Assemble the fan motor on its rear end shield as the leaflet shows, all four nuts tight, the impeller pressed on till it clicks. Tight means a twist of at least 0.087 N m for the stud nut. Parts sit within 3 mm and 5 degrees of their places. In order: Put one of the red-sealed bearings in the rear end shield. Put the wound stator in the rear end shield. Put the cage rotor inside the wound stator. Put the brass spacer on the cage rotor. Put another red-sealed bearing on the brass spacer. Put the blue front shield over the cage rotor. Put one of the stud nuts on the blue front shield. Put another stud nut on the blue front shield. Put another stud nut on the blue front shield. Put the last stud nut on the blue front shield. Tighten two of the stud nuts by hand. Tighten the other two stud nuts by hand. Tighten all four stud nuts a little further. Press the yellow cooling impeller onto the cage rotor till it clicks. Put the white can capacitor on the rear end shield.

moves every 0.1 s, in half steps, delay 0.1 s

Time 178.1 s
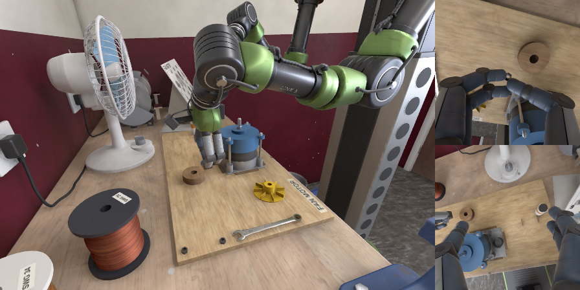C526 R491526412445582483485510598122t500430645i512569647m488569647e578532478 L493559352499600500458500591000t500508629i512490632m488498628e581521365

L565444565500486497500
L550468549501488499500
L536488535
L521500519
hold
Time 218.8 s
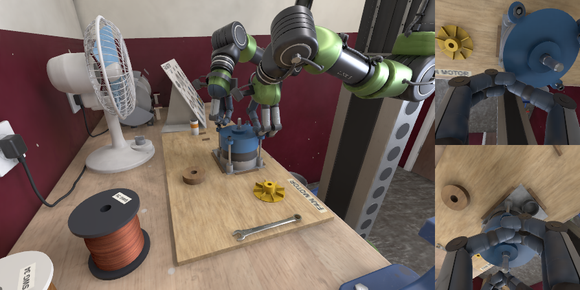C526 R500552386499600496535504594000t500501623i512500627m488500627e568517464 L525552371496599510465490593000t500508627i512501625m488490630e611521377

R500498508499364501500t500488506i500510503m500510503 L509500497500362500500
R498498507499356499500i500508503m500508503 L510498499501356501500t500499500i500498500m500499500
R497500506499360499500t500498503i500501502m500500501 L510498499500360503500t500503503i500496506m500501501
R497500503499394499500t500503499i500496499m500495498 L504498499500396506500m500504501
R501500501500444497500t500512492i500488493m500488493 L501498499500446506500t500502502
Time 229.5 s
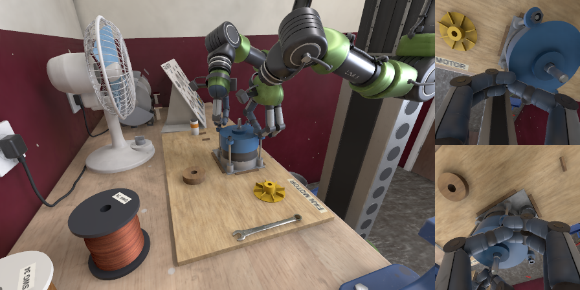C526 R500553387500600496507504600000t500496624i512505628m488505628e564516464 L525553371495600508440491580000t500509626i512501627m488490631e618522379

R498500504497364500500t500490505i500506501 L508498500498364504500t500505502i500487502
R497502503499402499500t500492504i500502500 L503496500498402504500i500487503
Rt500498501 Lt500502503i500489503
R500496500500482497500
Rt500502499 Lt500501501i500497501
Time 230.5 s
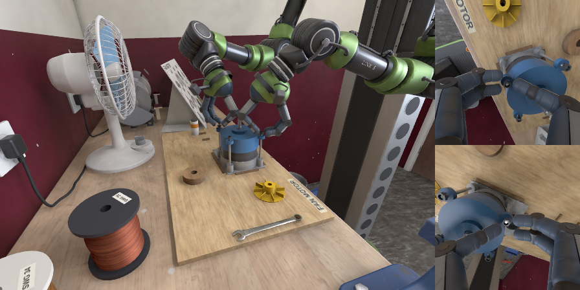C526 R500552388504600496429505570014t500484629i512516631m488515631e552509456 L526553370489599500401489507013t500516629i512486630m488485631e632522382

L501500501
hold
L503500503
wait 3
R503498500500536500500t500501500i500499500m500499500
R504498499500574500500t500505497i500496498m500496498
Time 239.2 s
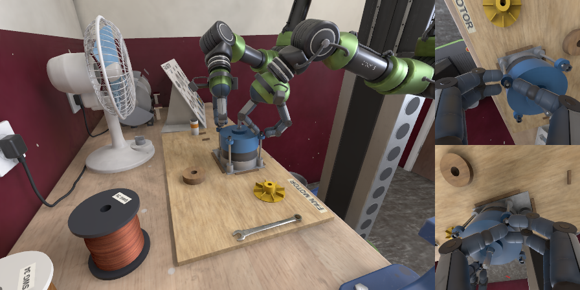C526 R500552387500600495494505600000t500492628i512510630m488502627e563515463 L526553370489599500401489507013t500516629i512486630m488485631e632522382

R501500501500530500500t500512492i500487493m500497498
R501500501500542500500
R501500501500546500500
R501500501499546501500t500514491i500486492m500497498
R501500501499546501500
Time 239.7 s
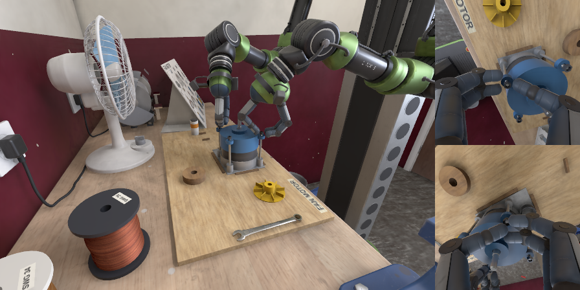C526 R501552386499600495515505599000t500492628i512510630m488501626e565516464 L526553370489599500401489507013t500516629i512486630m488485631e632522382

R501500501499544501500
R501500501500538500500
R503502503500526500500t500514490i500485491m500496498
hold
hold
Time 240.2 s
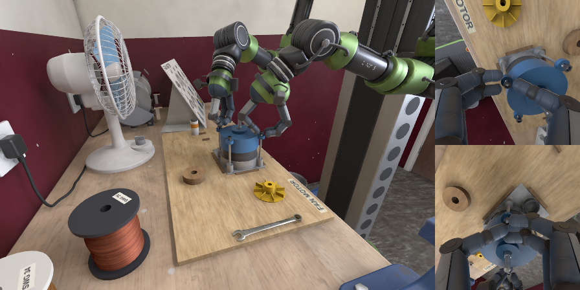C526 R500552386498600495543505590000t500492628i512510631m488501626e568517465 L526553370489599500401489507013t500516629i512486630m488485631e632522382

hold
hold
R501498501
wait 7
Rt500510493i500488494m500497498
R503500503t500503498i500496498m500499499
R501500504t500499500i500501500m500501500
Rt500498500i500503500m500503500
Rt500496500i500504500m500504500
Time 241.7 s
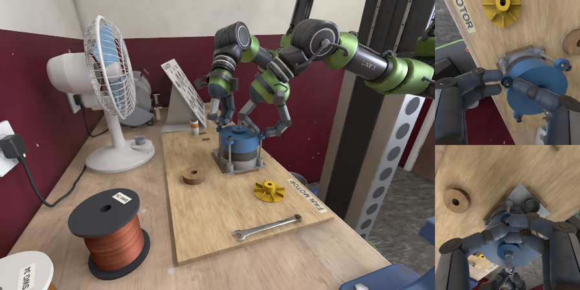C526 R500552386498600496545505589000t500492628i512510631m488501627e568517465 L526553370489599500401489507013t500516629i512486630m488485631e632522383

R503500503t500497500i500502500m500503500
hold
Rm500504501
Rt500497501i500502500m500507502
Rt500496501m500508503
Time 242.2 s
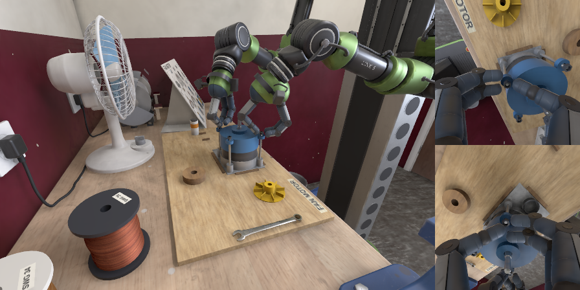C526 R500552386498600495545505589004t500488628i512513631m488506627e569517465 L526553371489599500401489507013t500516629i512486630m488485631e632522382

Rm500507503
hold
Rm500503501
hold
hold
R503500503500466500500
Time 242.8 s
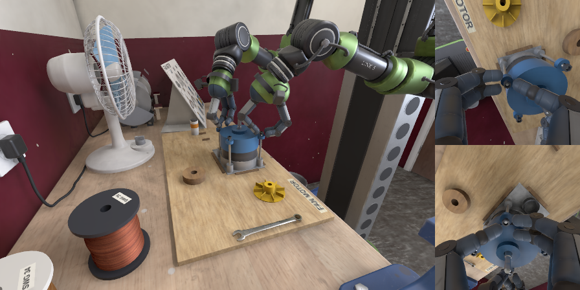C526 R500552386498600495545505589013t500485629i512515631m488514630e569517465 L526553370489599500401489507013t500516629i512486630m488485631e632522382

R501500504500430500500
R500498506499406499500
R500498506499398499500
R500498506497396500500
R498498504497396500500
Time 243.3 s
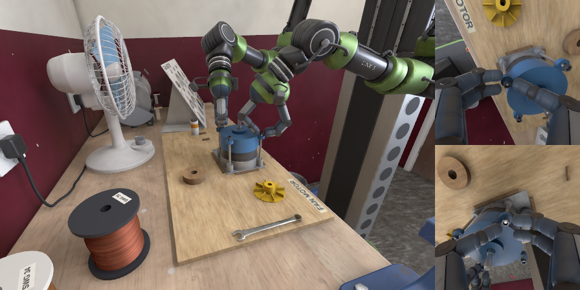C526 R501553387501600495491505600013t500484629i512515631m488515630e564516463 L526553371489599500401489507013t500516629i512486630m488485631e632522382

R497496506499396499500
R498496504500402500500
R498496504499430499500
hold
hold
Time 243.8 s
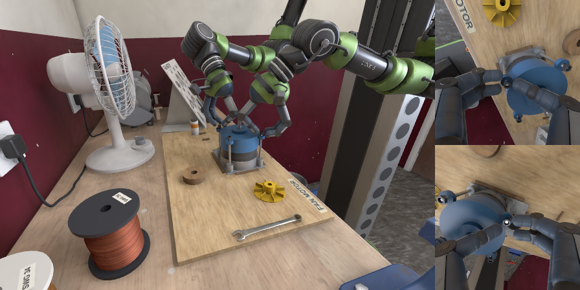C526 R500552388504600496431506572013t500484629i512515631m488515630e553510457 L526553370489599500401489507013t500516629i512486630m488485631e632522382

hold
hold
hold
R503500500501518501500t500502499i500498499m500499499 Lt500498499i500502499m500502499
R503500500501532501500t500508496i500493497m500494498 Lt500492496i500506497m500506497
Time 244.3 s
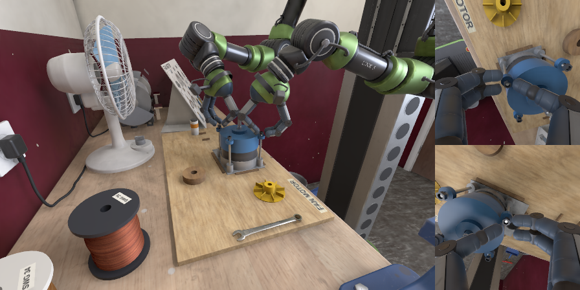C526 R500552388504600496430506571013t500484629i512515631m488515630e552509456 L526553371489599500401489507013t500516629i512486630m488485631e632522383

R503500500500530500500t500501500i500499500m500499500 Lt500499500i500501500m500501500
Rt500508495i500493497m500493497 Lt500491495i500507497m500507497
Rt500499502i500500501m500499501 Lt500501503i500501502m500501502
R501498501t500506497i500495498m500495498 Lt500494497i500505498m500505498
Rt500511493i500490495m500492496 Lt500491495i500507497m500508496
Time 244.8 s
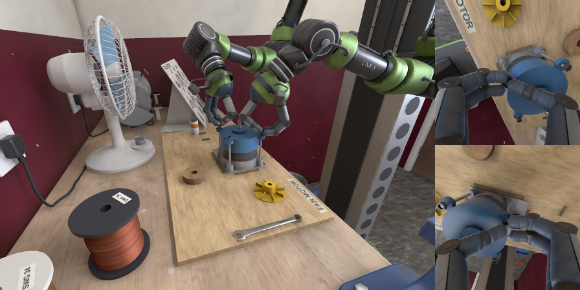C526 R500552388504600495441506581002t500490627i512510629m488510629e555511458 L526553371489599500401489507002t500509627i512491629m488490630e632522383

Rm500491495 L501500501t500489492i500508495m500510494
R501498501500504500500t500517487i500485491m500488493 L501500501500504500500t500486488i500510494m500514491
R501498501500512500500t500519484i500482489m500490494 L501500501500514500500t500485487m500515490
R503498500500546500500t500520484i500481489m500491496 L501500501500550500500t500482486i500508496m500518489
R504498499501582501500i500480488 L499500501500592500500t500480484i500508495m500520488
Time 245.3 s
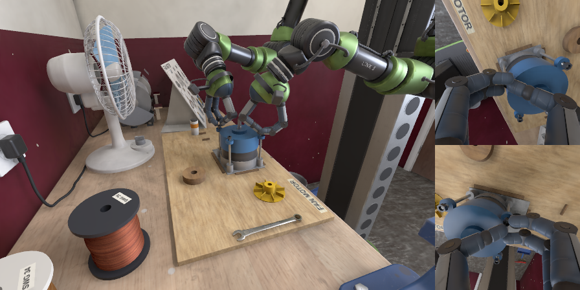C526 R500552388503600496445506583000t500492627i512510629m488500624e555511458 L526553371490599501401490512000t500508626i512499625m488489630e632522382

R503498497500610500500m500493496 L497500503500626500500i500508495
R503500497500622500500t500520483m500493495 L496500504500642500500
R503500497499628501500t500521483i500479487 L497500506501646501500m500521487
R500498497499618501500t500517487i500483490m500495496 L497500506501636501500t500484487i500506496m500517490
R501500501497546503500t500507496i500493497m500498499 L500500503501560501500t500493496i500502499m500507497
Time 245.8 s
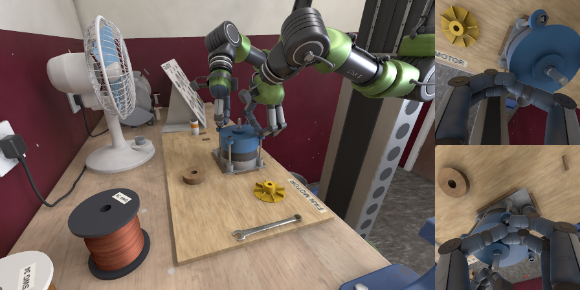C526 R501552386499600496524504597000t500492627i512510630m488498625e565516464 L525553371495600508450491586000t500508626i512501625m488489630e618522379

R503500506497458500500t500499500i500501500m500501500 L503500497501466501500t500501500i500499500m500500501
R501500510499390501500t500498500 L506500497501394501500m500499500
R500500511500362500500m500501500 L507500496501362501500
R500500508497356500500i500500501m500507501 L510500499501356501500
R497498506497360497500t500497502m500505505 L510498499500360503500t500504503i500496505m500501500
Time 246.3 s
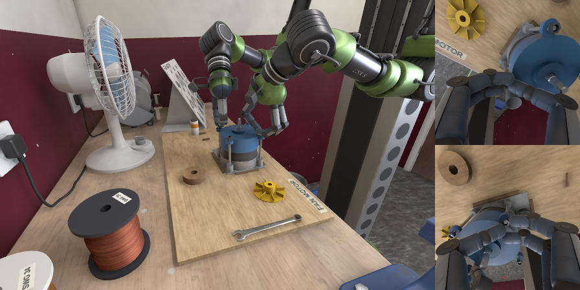C526 R500553387500600496480504598000t500489627i512511630m488499625e563515463 L525553371493600506420491560000t500509627i512500625m488489630e621522380

R498496504497394497500i500496501 L506498500498398504500m500504501
R500496503497444497500i500495500
R503498500499512499500t500499501i500495500 L500498503500514503500m500505500
R506500497500574500500t500501500i500499499 L497498503500574500500t500499499i500501500m500501499
R507500496501616499500t500504498i500497498m500498499 L494498503500616500500t500489493i500508496m500508495
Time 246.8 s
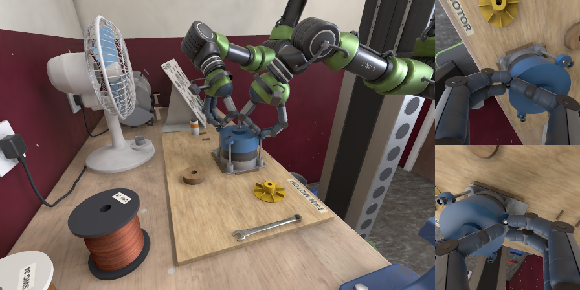C526 R500552388503600496439505579002t500487629i512508631m488505630e553510457 L526553371491600502402490519002t500513629i512496630m488492631e631522383

R507498493500636500500t500505497i500497497m500497498 L493498504501636501500t500481485i500514490m500514490
R504498493499644501500t500505497i500496497m500497498 L493496504503644503500t500479483i500516488m500517489
R503498492499646501500m500497499 L496496504501646501500t500484487i500511491m500516489
R503498494496586501500t500502499i500498499m500499500 L497496500501586501500t500493496i500504498m500508496
R503498500496490501500t500499500i500500501m500502501 L499496496501492501500t500502502i500497502m500499500
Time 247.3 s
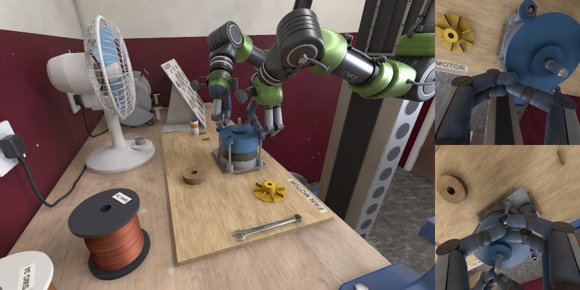C526 R500552387499600496533504594000t500489628i512508630m488501629e566516464 L525553372496600509463491592000t500507625i512504626m488493630e615521378

R503500506499410501500t500498500i500501500m500504501 L502496493501410499500t500504502i500496502m500497500
R501500507499368501500 L504498493500368500500t500502501i500497501
R498498504497358500500 L507500496500356500500t500499500i500498500
R496496504497358500500i500501500 L510498499500358503500
R497496503499382499500t500498502m500501501 L507498502501384504500t500504503i500496502m500505500
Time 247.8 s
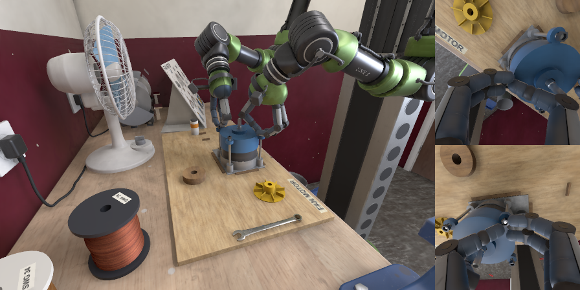C526 R500553388501600496465504594003t500487628i512509631m488505630e561514462 L526553371493600505412491547000t500509626i512499628m488490630e624522381

R500496503499430499500t500502500i500497499m500498500 L504498502500430506500t500504503i500497503m500500501
R503496500499492499500t500502499i500496498m500498499 L501498501500492503500t500496498i500504499m500506497
R504498499500558497500t500504498m500497499 L499500501499556501500t500493496
R506500497501606499500t500503498i500494497m500497498 L496500501499604499500m500506496
R507500496500632500500t500503499 L494498503500632500500t500497499i500502499m500505497
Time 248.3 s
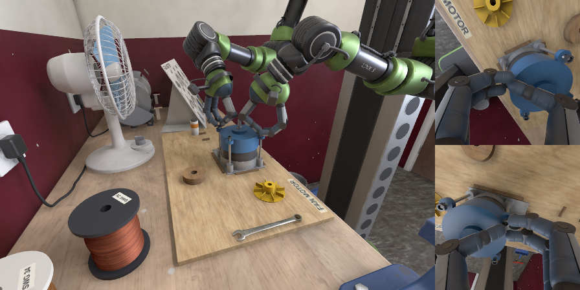C526 R500552388503600496447505585000t500489627i512509631m488503629e555511458 L526553371491600503405490530000t500509626i512500628m488491631e630522383

R507498496499644501500t500503499m500498499 L496498504501644501500i500502499
R506498494499646501500t500504498i500494497m500498499 L494498506501648501500t500496499
R504498493496610501500t500502499i500497498m500499500 L497498506501610501500t500498499m500503498
R504500499496520501500t500501500i500499500m500501500 L499498501501520501500t500499500i500501500m500501500
R504500504497434500500t500499500i500501500m500502500 L501500499501432499500t500502500i500499500m500499500
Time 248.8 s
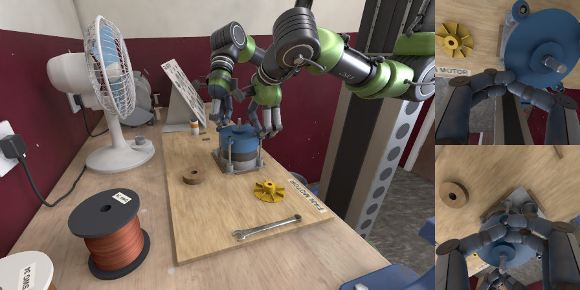C526 R500552387499600496537504593000t500490627i512509631m488501628e567517464 L525553371496600509467490594000t500508626i512500629m488491631e613521377

R503500506500378500500m500502500 L506500497501376499500t500501500i500498500m500499500
R500498506499360501500 L509500497500358500500t500499500
R497496506497358500500 L510498499500358503500
R497496506496372498500t500497502m500503502 L508498500498372504500t500504503i500497502m500505500
R497496503497416497500t500505498i500494497m500497500 L506498503498416504500
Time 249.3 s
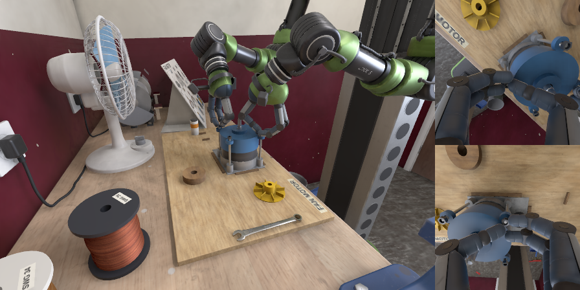C526 R500553388502600496452504588001t500489627i512510631m488503628e559513460 L526553371492600504407491535000t500509627i512498629m488490631e626522382

R500496500499470499500m500497499 L503498503498470504500m500503500
R501498499501540499500t500506497i500493496m500496498 L499500501499538501500t500497499i500502499m500502498
R506498497501594499500t500505497i500492496m500497498 L496500501500592500500m500502497
R506498494500628500500m500497499 L493500501500626500500
R504500493500640500500t500506497i500491496m500497499 L494498503501642501500m500502499
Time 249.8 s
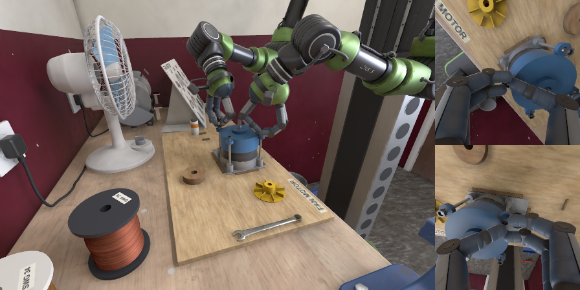C526 R500553388502600496460505591000t500490627i512509631m488501628e556512459 L526553371492600504409491541000t500511628i512498629m488492630e629522382

R502500493499644501500t500507496i500491495 L493498504501646501500t500499500
R502498493499628501500t500505497i500493496 L496498504503632500500
R500498497497548503500t500502499i500498499m500500499 L499498501503550500500m500501499
R500500503499454501500t500499500i500501500m500501500 L501498499503456500500t500501500i500499500m500499500
R500500508499388501500t500497500i500502500m500503500 L506500497500388500500t500503500i500497500m500498499
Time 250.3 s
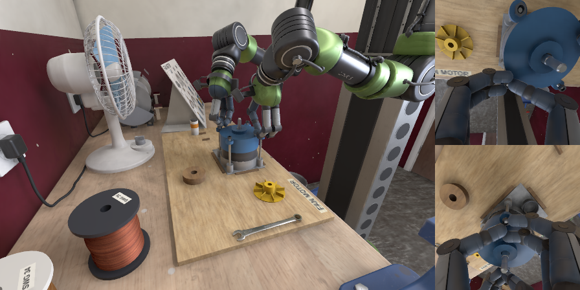C526 R501553386499600496534504594000t500490627i512510631m488500628e568517465 L525553371496599509464490593000t500510628i512498629m488492631e612521377

R500498508497360500500t500496500i500504500m500504500 L508498500500362500500t500504500i500496500m500496500
R498498507497354500500t500495500i500505500m500505500 L508498500500358500500t500505500i500495500m500495500
R497496506496360498500t500494502m500511502 L508498500500364503500t500506501i500490501m500495500
R497496503497396497500t500497502m500511502 L504496502498400504500i500491501
R500496500497442497500t500499502 Lt500501501i500493501m500498500
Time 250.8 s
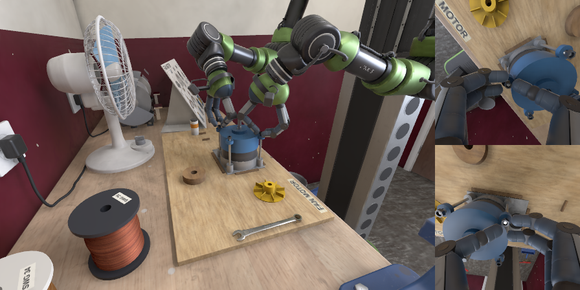C526 R500553388502600496442504581010t500484628i512514631m488508629e556512459 L526553371492600503403491522011t500516628i512491630m488486630e629522382

R501496501m500505501 L501496501498480504500t500499501i500496501
hold
hold
R501498501500498500500
hold
